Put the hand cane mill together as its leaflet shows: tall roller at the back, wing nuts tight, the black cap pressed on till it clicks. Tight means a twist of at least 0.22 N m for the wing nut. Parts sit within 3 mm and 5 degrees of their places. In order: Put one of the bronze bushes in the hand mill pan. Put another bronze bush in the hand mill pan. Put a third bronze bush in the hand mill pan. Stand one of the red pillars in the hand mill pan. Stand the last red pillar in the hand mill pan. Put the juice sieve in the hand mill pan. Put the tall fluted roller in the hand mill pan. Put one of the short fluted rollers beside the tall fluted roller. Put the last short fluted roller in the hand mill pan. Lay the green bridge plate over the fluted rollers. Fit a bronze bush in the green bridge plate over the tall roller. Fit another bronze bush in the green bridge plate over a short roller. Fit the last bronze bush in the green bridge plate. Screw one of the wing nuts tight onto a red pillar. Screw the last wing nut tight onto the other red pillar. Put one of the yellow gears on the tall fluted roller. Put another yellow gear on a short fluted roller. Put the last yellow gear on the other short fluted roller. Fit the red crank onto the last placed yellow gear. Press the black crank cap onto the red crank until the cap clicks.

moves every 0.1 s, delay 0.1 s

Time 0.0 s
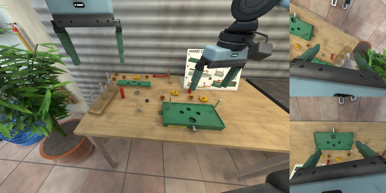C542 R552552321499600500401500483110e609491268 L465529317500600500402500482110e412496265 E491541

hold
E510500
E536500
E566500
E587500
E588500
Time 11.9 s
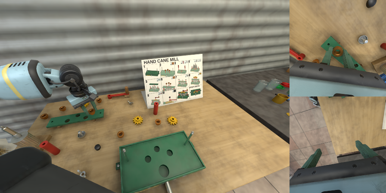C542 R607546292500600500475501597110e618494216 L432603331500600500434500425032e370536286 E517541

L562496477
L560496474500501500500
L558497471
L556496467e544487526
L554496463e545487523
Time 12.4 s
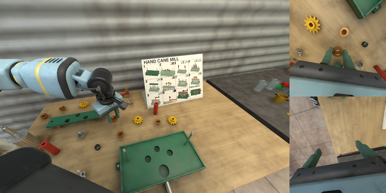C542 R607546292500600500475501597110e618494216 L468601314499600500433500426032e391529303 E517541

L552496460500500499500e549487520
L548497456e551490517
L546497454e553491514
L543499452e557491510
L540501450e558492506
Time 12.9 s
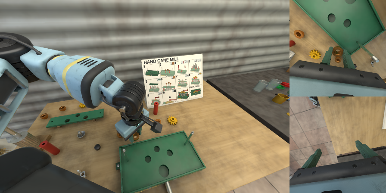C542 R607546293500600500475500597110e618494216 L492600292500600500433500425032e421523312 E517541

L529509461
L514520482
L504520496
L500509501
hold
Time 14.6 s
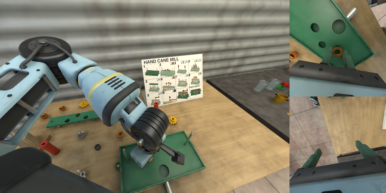C542 R607546292500600500475500597110e618494216 L501608281500600500433500426032e436527314 E517541

L500503500
L500504500
L500505500
L500505500
L500505500
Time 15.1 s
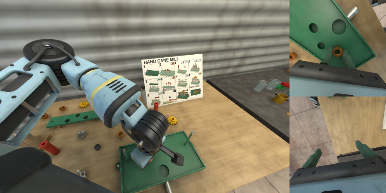C542 R607546292500600500475500597110e618494216 L501611281500600500433500426032e436529314 E517541

L500504500
L500504500500500500514
hold
hold
hold
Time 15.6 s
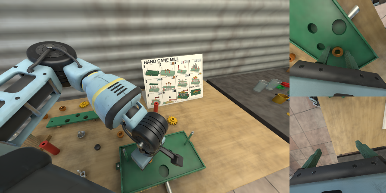C542 R607546292500600500475500597110e618494216 L501612281500600500433500426046e437530315 E517541

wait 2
L499481500e495484497
L497464504500499500504
L485468522501495500500
L472482541500492500500
L465494553499489500500
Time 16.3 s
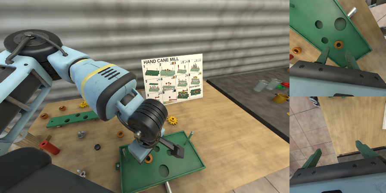C542 R607546292500600500475500597110e618494216 L494600290500600500438501422050e423523313 E517541

L463502555500488500500e450508492
L462506554500488501500e454507490
L462506552500488500500e461510489
L459507552501487500500e464511488
L457508551501487500500e469511488
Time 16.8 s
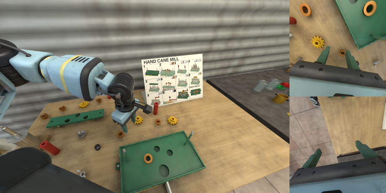C542 R607546293500600500475500597110e618494216 L475602317501600500455500410050e398529306 E517541

L456508549500487500500e473509488
L454508548500487501500
L453507547501488501500
L451507545501488500500
L451508543501487500500
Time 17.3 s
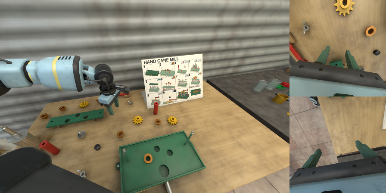C542 R607546292500600500475500597110e618494216 L449606343500600500478500402050e386534300 E517541

L450508542500487500500e492505495
L449507541500488500500
L451507539501488500500
L463509529501491501500
L476509520501494501500
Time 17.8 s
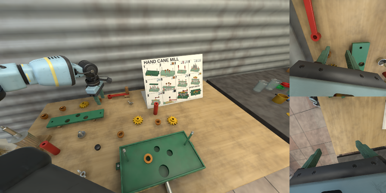C542 R607546293500600500475500597110e618494216 L421611364500600500502500400050e384539299 E517541

L490505510
hold
hold
hold
hold
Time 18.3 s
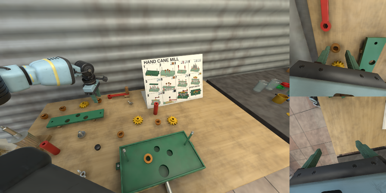C542 R607546293500600500475500597110e618494216 L417613367500600500505500400050e384540300 E517541

hold
hold
L500505504
L501510507
L501512505
L501511502
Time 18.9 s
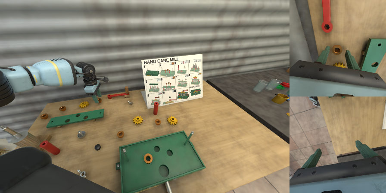C542 R607546293500600500475500597110e618494216 L417617369500600500505500400050e386541301 E517541

L500506500
hold
hold
L500500500500500499460
L500500500500500499460
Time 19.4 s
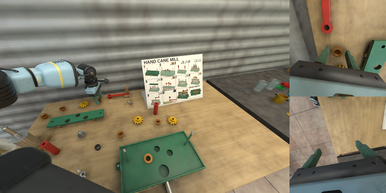C542 R607546293500600500475500597110e618494216 L417618369500600500505500400042e386542301 E517541

L500500500500500500460
L500500500500500500465
hold
hold
L504483497
L510467491
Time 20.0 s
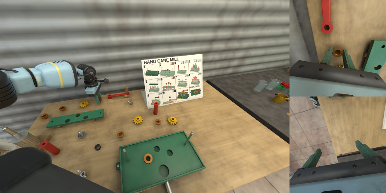C542 R607546293500600500475501597110e618494216 L418613368501600501505500400032e386541301 E517541

Re500501500 L525467478e494481494
L539479465
L547490459499499501500
L549495457
L550498456e508491504
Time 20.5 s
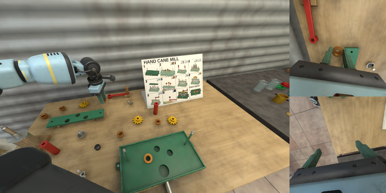C542 R607546292500600500475500597110e618494216 L441604349499600500506500400032e384534299 E517541

L550498456500499499500
L551498456
L551498456
L550498456e529490514
L549498457499499500500e535489515
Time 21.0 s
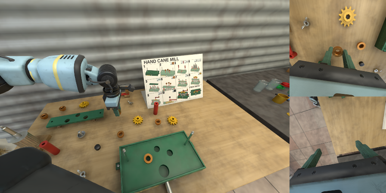C542 R607546292500600500475501597110e618494216 L467603328500600501507501400032e395529305 E517541

L549498457e541489515
L550498457
L550498457
L549499457500499500500
L549500457e556494506
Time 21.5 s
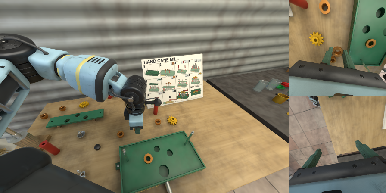C542 R607546292500600500475501597110e618494216 L494602304499600500508500400032e421525312 E517541

L546502459e555495502
L534508470
L520513482
L509510492
hold
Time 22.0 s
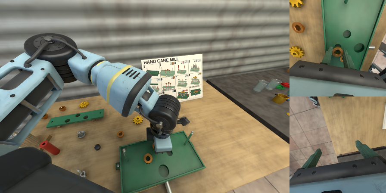C542 R607546293500600500475501597110e618494216 L511607290499600500509500400032e442526313 E517541

L500500500500500499500
hold
hold
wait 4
L500501501
L500503502
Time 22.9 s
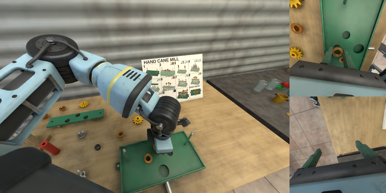C542 R607546293500600500475500597110e618494216 L511607291500600500509500400032e441526313 E517541

L500504502
L500503501
L500502500
L500503500
L500504500
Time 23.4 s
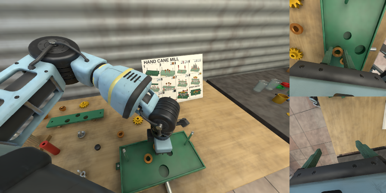C542 R607546293500600500475500597110e618494216 L511609291500600500509500400032e441527314 E517541

L500505500
L500505500
L500505500
L500505500
L500504500
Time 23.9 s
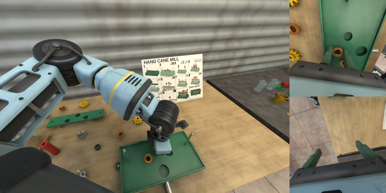C542 R607546293500600500475500597110e618494216 L511611291500600500509500400032e442529314 E517541

L500502500500500500514
hold
hold
hold
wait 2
L501488506500500500504
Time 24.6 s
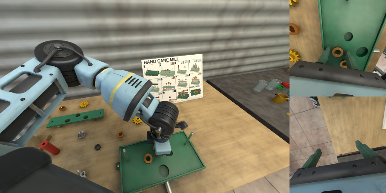C542 R607546293500600500475500597110e618494216 L511612291500600500509500400046e442529314 E517541

L502476516
L505478533
L507487548e495499500
L508492556e499500500
L508494555e502505501
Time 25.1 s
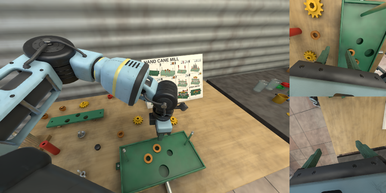C542 R607546292500600500475500597110e618494216 L513603311500600500509500400050e439527314 E517541

L507506548e506512502
L506520540
L504525523
L502523508
L500514500
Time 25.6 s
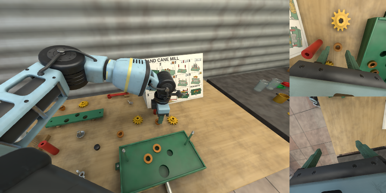C542 R607545292500600500475500597110e618494216 L515611328500600500509500400050e442534315 E517541

hold
L500500500
hold
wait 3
L500506499
L501511499
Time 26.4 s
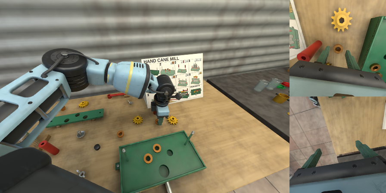C542 R607545292500600500475500597110e618494216 L515612328500600500509500400050e442535315 E517541

L501512499
L500509500
L500506500
hold
hold
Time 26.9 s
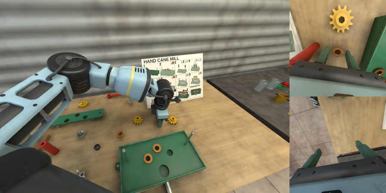C542 R607545292500600500475500597110e618494216 L515617327500600500509500400050e443537315 E517541

L500500500500500500460
L500500500500500500460
L500500500500500500460
L500500500500500500467
hold
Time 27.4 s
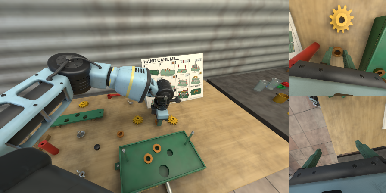C542 R607545292500600500475500597110e618494216 L515617327500600500509500400033e443537315 E517541

hold
L501487494
L503474486
L505468472
L507471457
L510479449e512479494
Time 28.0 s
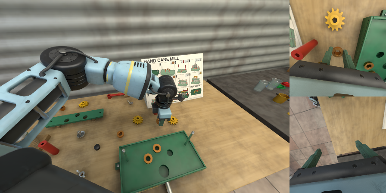C542 R607545292500600500475500597110e618494216 L518605316501600501509501400033e443529314 E517541

L510489447499501501500
L510497447
L509503449
L507508464500501500500
L504512480
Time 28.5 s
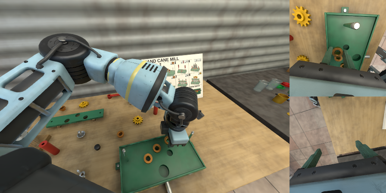C542 R607546292500600500475501597110e618494216 L523603291500600500507500400033e453525311 E517541

L501509492
hold
L500500500
hold
hold
hold
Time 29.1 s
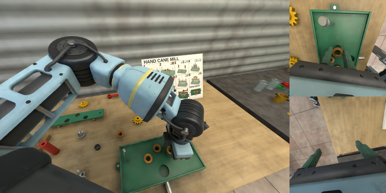C542 R607546292500600500475500597110e618494216 L524606287500600500507500400033e455527311 E517541

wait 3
L500501500
L500503500
L501505500
L501504500
L500503500
L500503500
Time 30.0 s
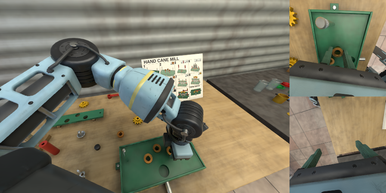C542 R607546292500600500475500597110e618494216 L524608287500600500507500400033e455528311 E517541

L500504500
L500505500
L500506500
L500506500
L500505500500500499513
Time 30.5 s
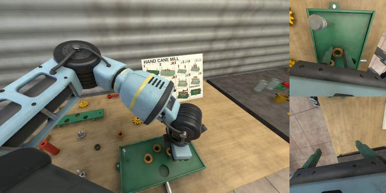C542 R607546292500600500475500597110e618494216 L524611287499600500507500400033e456530312 E517541

hold
hold
hold
hold
hold
L499487505
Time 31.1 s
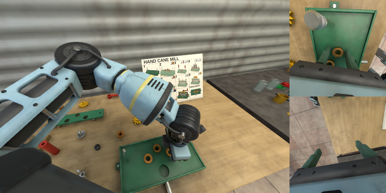C542 R607546292500600500475500597110e618494216 L524611288500600500507500400046e455530312 E517541

L497474515
L494474533500500500497e480487502
L492481549500500500497e479493503
L490485557e478499504
L490486557e482500503
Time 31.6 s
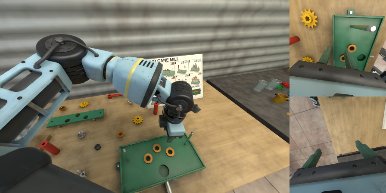C542 R607546292500600500475500597110e618494216 L520600307500600500507500400043e445526313 E517541

L490486557
L490487558
L491491557
L491495554
L493501541
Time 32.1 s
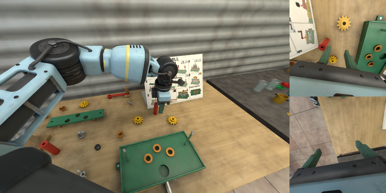C542 R607546292500600500475500597110e618494216 L514595338500600500507499400043e442529314 E517541

L496505526
L498504512
hold
hold
hold
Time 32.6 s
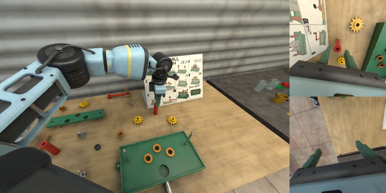C542 R607546293500600500475500597110e618494216 L513596346500600500507500400043e443531314 E517541

hold
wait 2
L501506501
L501512501
L501518501
L501519501
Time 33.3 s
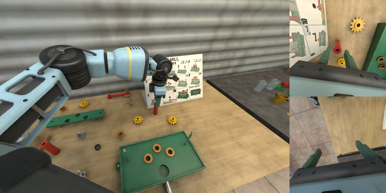C542 R607546293500600500475500597110e618494216 L513601346500600500507500400043e443533315 E517541

L500516500
L500511500
L500505500
hold
L500500500
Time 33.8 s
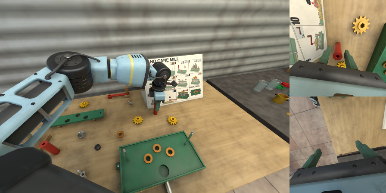C542 R607546293500600500475500597110e618494216 L513606346500600500507500400043e444536315 E517541

L500500500500500500460
L500500500499500500460
L500500500499500500464
hold
hold
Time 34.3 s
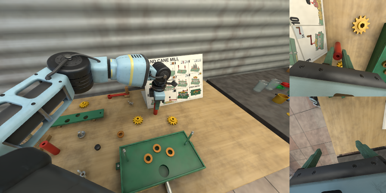C542 R607546293500600500475500597110e618494216 L513606346500600500507500400025e444536315 E517541

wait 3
L504485493
Re500500499 L509471484e503479497
L515463472e506475495
L520463460e509474493
L523463456e513476492
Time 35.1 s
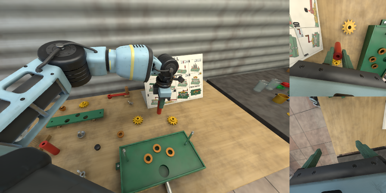C542 R607546292500600500475500597110e618494216 L521589332500600500507500400025e446526313 E517541

L524462455500500501500
L523464455
L523464455
L523464456500499500500
L522467458
